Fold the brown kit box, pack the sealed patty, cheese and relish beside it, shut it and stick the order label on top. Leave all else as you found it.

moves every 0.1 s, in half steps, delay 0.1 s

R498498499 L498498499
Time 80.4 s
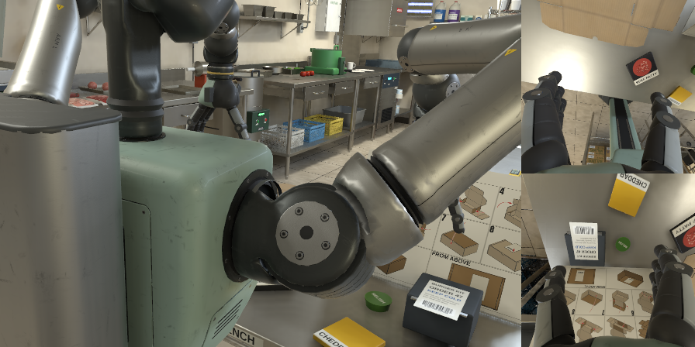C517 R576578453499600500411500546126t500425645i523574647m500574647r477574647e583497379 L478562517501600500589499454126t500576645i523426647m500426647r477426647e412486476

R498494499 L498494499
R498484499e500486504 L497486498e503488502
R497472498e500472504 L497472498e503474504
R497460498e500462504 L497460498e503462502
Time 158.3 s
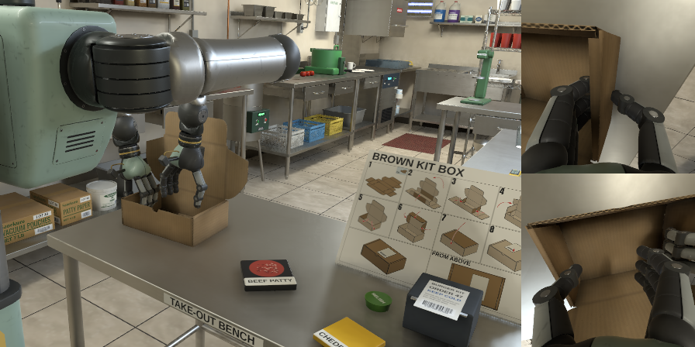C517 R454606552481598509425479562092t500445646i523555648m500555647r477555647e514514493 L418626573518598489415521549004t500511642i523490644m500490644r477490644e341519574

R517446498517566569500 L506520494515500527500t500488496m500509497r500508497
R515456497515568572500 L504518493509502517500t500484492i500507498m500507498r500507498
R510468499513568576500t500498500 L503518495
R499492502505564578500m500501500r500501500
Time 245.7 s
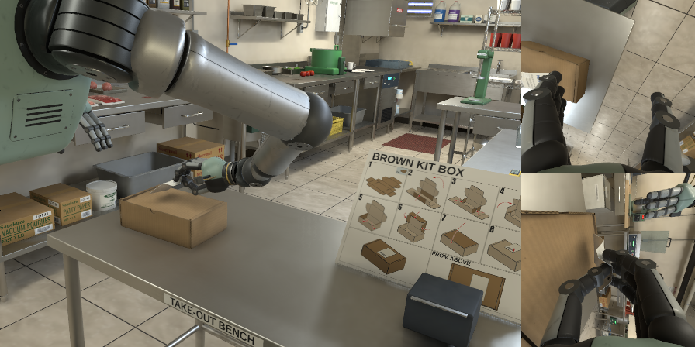C517 R454599550417529547475404514000t500495643i523502644m500509647r477505645e519535448 L380581565520598493408521533126t500576645i523426647m500426647r477426647e299499541

R511530492488502477500
R512528491482500470500
R513526489480500466500
R509514491486500476500
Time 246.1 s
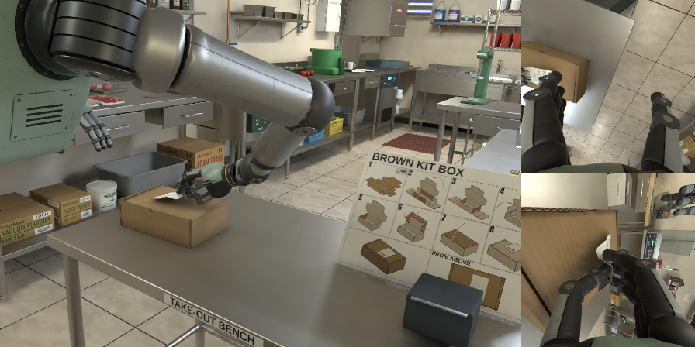C517 R457606549425550543456414525000t500495643i523502644m500509647r477504645e520527452 L380581565520598493408521533126t500576645i523426647m500426647r477426647e299499541

hold
Rt500504499m500490496
hold
R501498498499500497500t500503499m500492497r500499500
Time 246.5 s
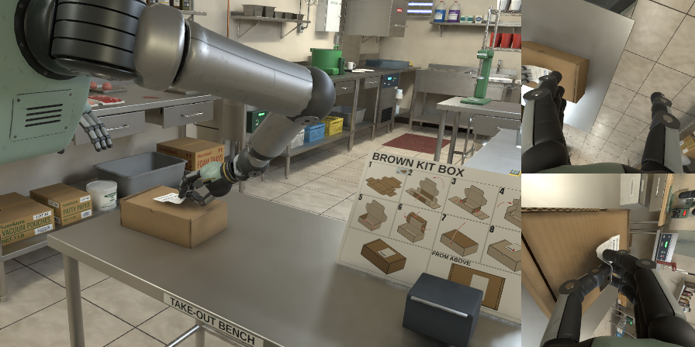C517 R458607548427554542453416527000t500495644i523502644m500509647r477505645e520525453 L380581565520598493408521533126t500576645i523426647m500426647r477426647e299499541

R497496501493500487500t500501499m500497499
R492494502488500477500t500500499m500501500r500501500
R490492501482500467500t500499500i500501500
R489494503478500461500t500499500i500502500m500501500r500502500
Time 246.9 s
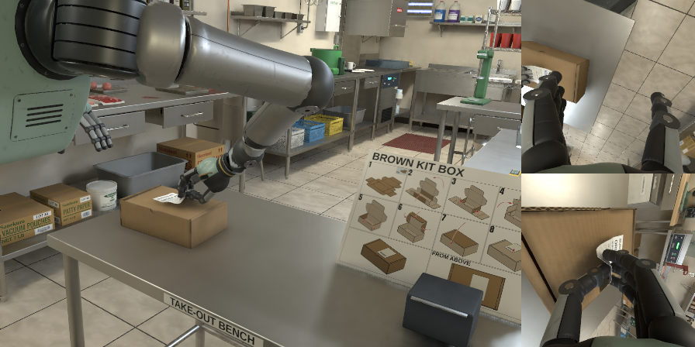C517 R457607549437569536441427534000t500495643i523502644m500510647r477505645e518518458 L380581565520598493408521533126t500576645i523426647m500426647r477426647e299499541

R486494504484506455500t500498500m500501500e465438559
R484496500491514447500t500496500i500504500m500503500r500503500e459438557
R484500500498516442500t500490500i500509501m500506499r500508500e447448562
R484504500502514442500t500484501i500513502m500509500r500512501e433460568
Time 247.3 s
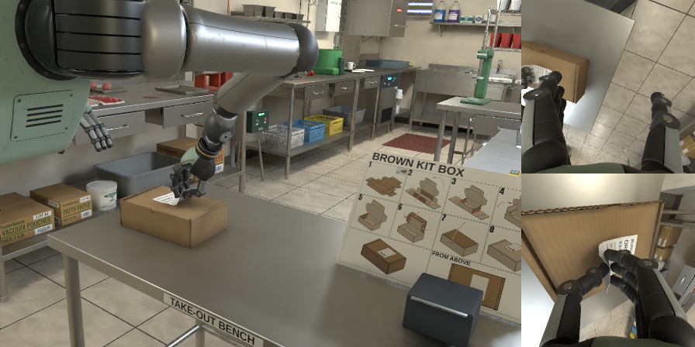C517 R454607550470589534422457545003t500491643i523506644m500512647r477508645e510505470 L380581565520598493408521533126t500576645i523426647m500426647r477426647e299499541

R483508497506512439500t500480501i500516502m500511500r500514502
R482510499511510440500t500477500i500515501m500512500r500515501
R484514500511508447500t500477499i500515501m500512500r500514501
R485516498513506457500t500477498i500514500m500512500r500513500
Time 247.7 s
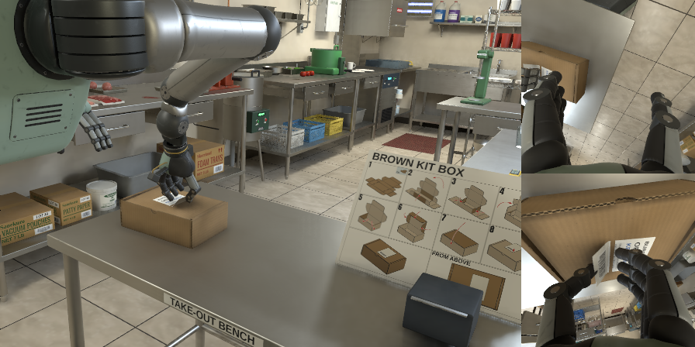C517 R452609551513590541414490549038t500469644i523523646m500525647r477525646e491501484 L380581565520598493408521533126t500576645i523426647m500426647r477426647e300499541

R494510494507502474500t500478498i500513500m500513500r500513500
R506508490503500490500t500479497i500518501m500513500r500513500
R513508489t500481498i500523503
R513508489i500525502m500505500r500505500
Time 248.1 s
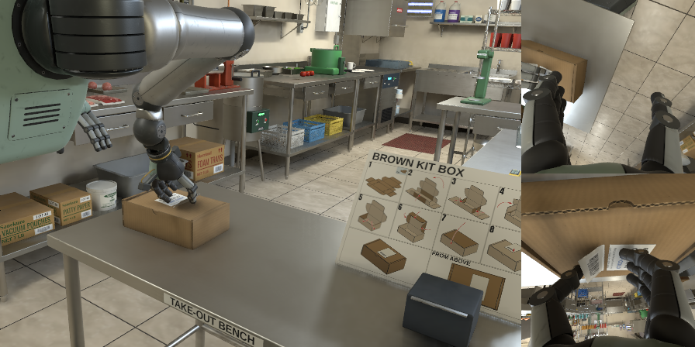C517 R452609550523586545413498549072t500449642i523529644m500539647r477539647e485501487 L380581565520598493408521533126t500576645i523426647m500426647r477426647e300499541

R508508493t500503502i500523502
R505508496t500511503i500522502
R503508495t500513503i500518502
R504510493t500509502
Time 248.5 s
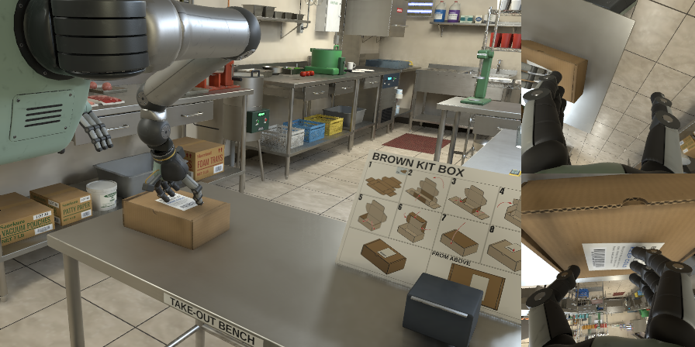C517 R454609549523586545413498549071t500452644i523544646m500541647r477541647e487501486 L380581565520598493408521533126t500576645i523426647m500426647r477426647e300499541

R504510493
R503510495
Ri500508501
Rt500501500i500506501
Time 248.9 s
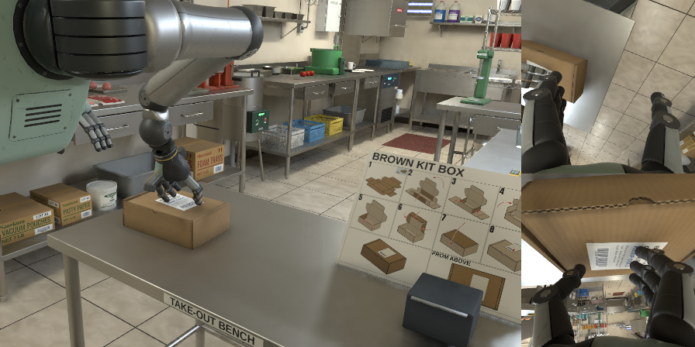C517 R455609549523586545413497549066t500457645i523547647m500541647r477541646e488501486 L380581565520598493408521533126t500576645i523426647m500426647r477426647e300499541

Ri500504501
Ri500503501
R499508497i500503501
R498496499i500502501e489496508
R497482505i500501501e486486508
R489478528i500496500
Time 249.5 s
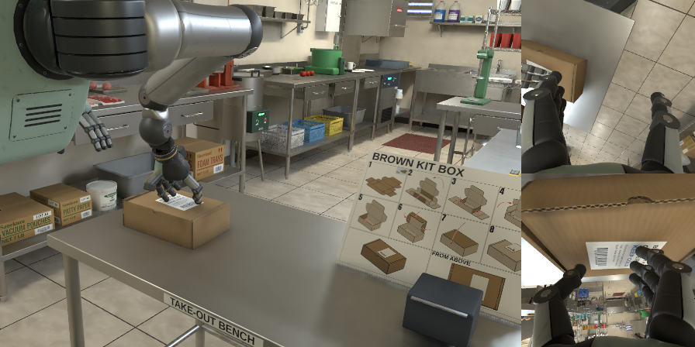C517 R455607550523587544413498549066t500457645i523548647m500541647r477541646e487499486 L380581565520598493408521533126t500576645i523426647m500426647r477426647e300498541

R483486543i500494499
R487504532i500494499
R495516513
R499518502500500500500i500498500
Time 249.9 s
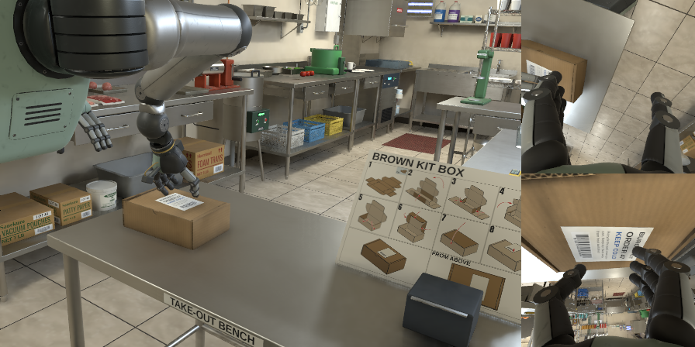C517 R452607557524587544413498550066t500457645i523542647m500541647r477541646e482501489 L380581565520598493408521533126t500576645i523426647m500426647r477426647e300498541

R501514498
hold
hold
hold
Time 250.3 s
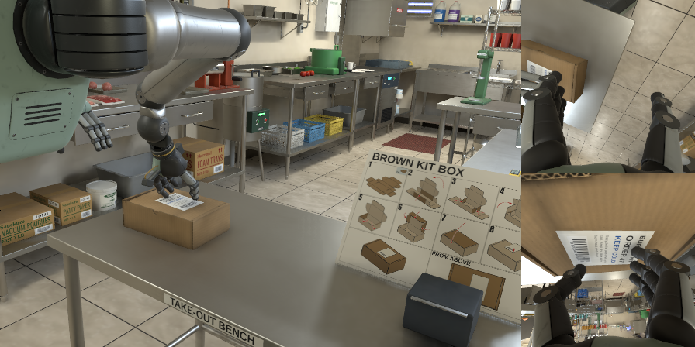C517 R452609557523587544413497550066t500457645i523541646m500541647r477541646e482502489 L380581565520598493408521533126t500576645i523426647m500426647r477426647e300498541

R506492494i500499501
R512478491
R530478478e523474488
R547490464e537480482
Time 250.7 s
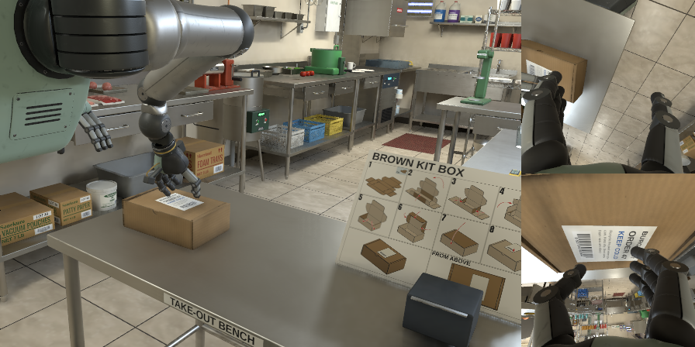C517 R455606555523587544413498550066t500457645i523541647m500541647r477541646e485499487 L380581565520598493408521533126t500576645i523426647m500426647r477426647e300498541

R540504469e532496483
R520516484e513514498
R506520494
R498514499
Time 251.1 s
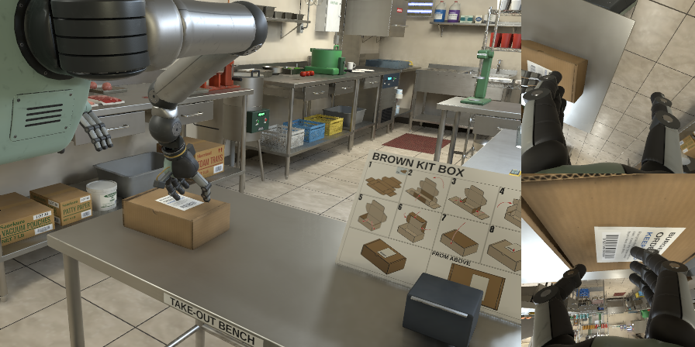C517 R460608551523587544413498550066t500457645i523540647m500541647r477541646e490499485 L380581565520598493408521533126t500576645i523426647m500426647r477426647e300498541

R499508497i500501500
Ri500503500
hold
Ri500504501
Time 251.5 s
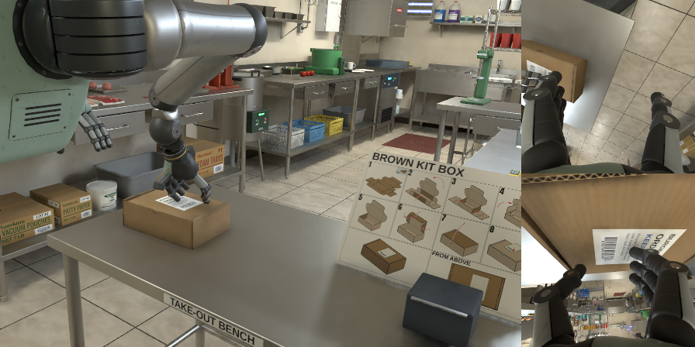C517 R460609551523587544413497550066t500457645i523539646m500541647r477541646e490500485 L380581565520598493408521533126t500576645i523426647m500426647r477426647e300499541

R500504496
R503490495
R509478491i500504502
R530478480i500501501
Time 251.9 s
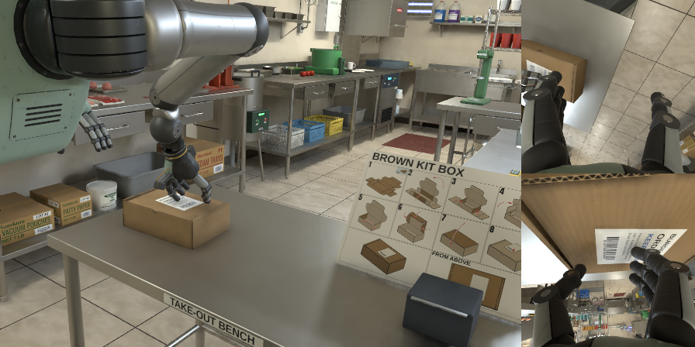C517 R461607551523587544413498550066t500457645i523543647m500541647r477541646e491498484 L380581565520598493408521533126t500576645i523426647m500426647r477426647e300499541

R546490466i500499500
R539506471i500498499
R518516485
R505518496e494510506
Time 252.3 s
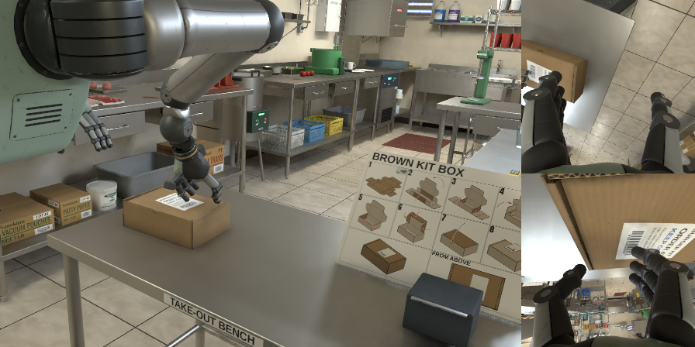C517 R468607546523587544413498550066t500457645i523541647m500541647r477541646e498498480 L380581565520598493408521533126t500576645i523426647m500426647r477426647e300499541

R500514500
R499508497
hold
Ri500502501
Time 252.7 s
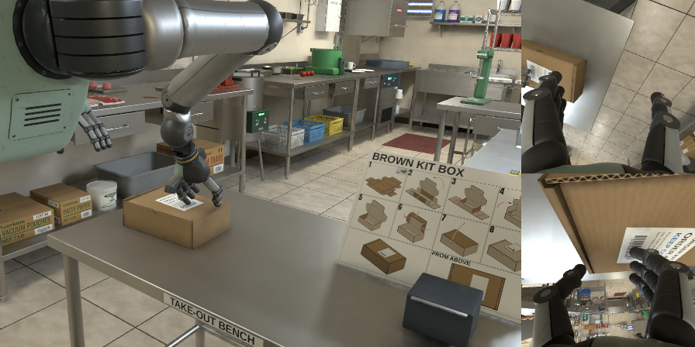C517 R468609546523587544413497550066t500457645i523540646m500541647r477541646e498498480 L380581565520598493408521533126t500576645i523426647m500426647r477426647e300499541

Ri500502502
R500502496t500499500i500504502m500502500r500502500
R499476493t500495500i500508502m500506500r500506500
R502450485t500492500i500513501m500509500r500509500
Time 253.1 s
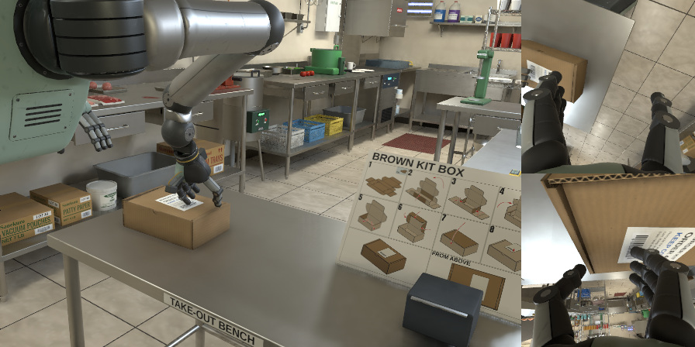C517 R468607545523587544413498550068t500456645i523543647m500542647r477542647e498497480 L380581565520598493408521533126t500576645i523426647m500426647r477426647e300499541

R505436457t500489500i500512499m500511500r500511500
R509440422t500490500i500508499m500509500r500509500e527450472
R511442398i500503499e532448463
R514448389e536454456
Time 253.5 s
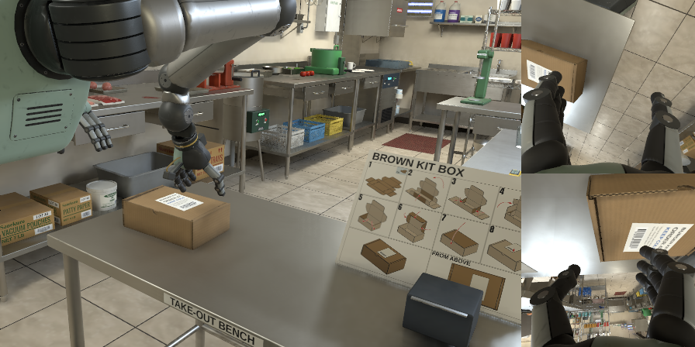C517 R469594531523587544413498549089t500446645i523554647m500553647r477553647e504486473 L380581565520598493408521533126t500576645i523426647m500426647r477426647e299499541

R513448386
R513452395498502499500
R507470433
R504490477
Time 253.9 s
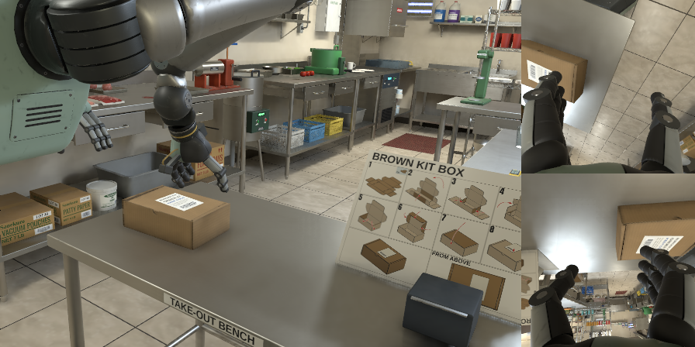C517 R471584511523586545413498550092t500444645i523554647m500554647r477554647e511478464 L380581565520598493408521533126t500576645i523426647m500426647r477426647e300499541

hold
R500500500
hold
hold
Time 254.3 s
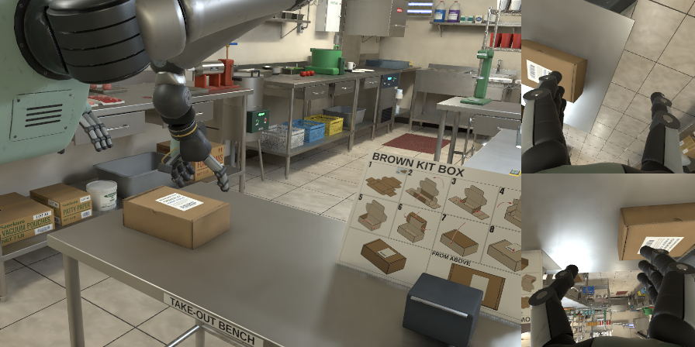C517 R471585511524587544413498550092t500444645i523554647m500554647r477554647e510478464 L380581565520598493408521533126t500576645i523426647m500426647r477426647e300499541

hold
hold
hold
hold
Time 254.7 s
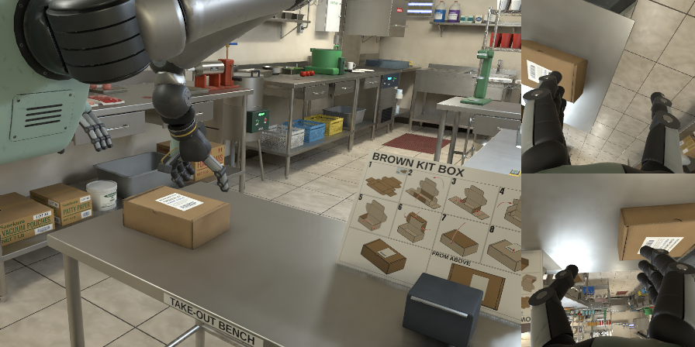C517 R471584511524587544413498550092t500444645i523554647m500554647r477554647e510478464 L380581565520598493408521533126t500576645i523426647m500426647r477426647e300499541

hold
hold
hold
hold
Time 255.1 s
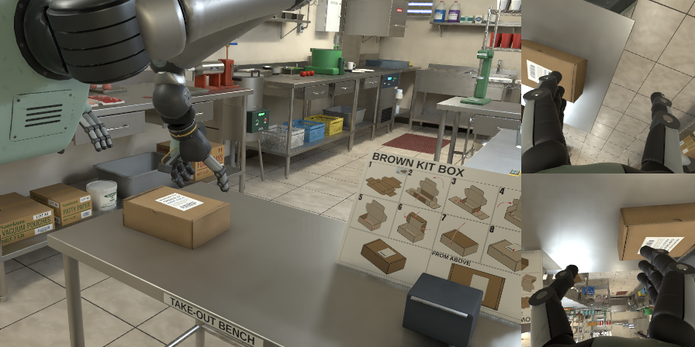C517 R471585511524587544413498550092t500444645i523554647m500554647r477554647e510478464 L380581565520598493408521533126t500576645i523426647m500426647r477426647e300499541

hold
hold
hold
hold
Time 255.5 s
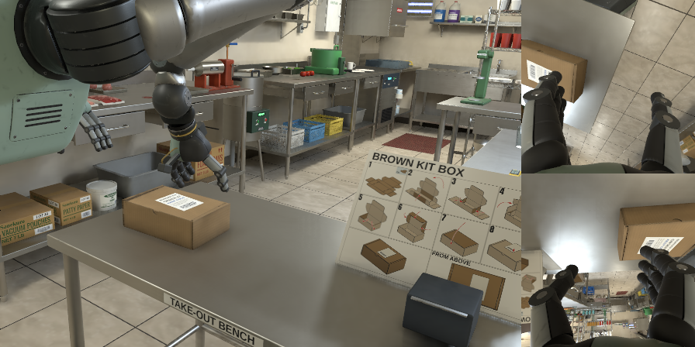C517 R471585511524587544413498550092t500444645i523554647m500554647r477554647e510478464 L380581565520598493408521533126t500576645i523426647m500426647r477426647e300499541

done
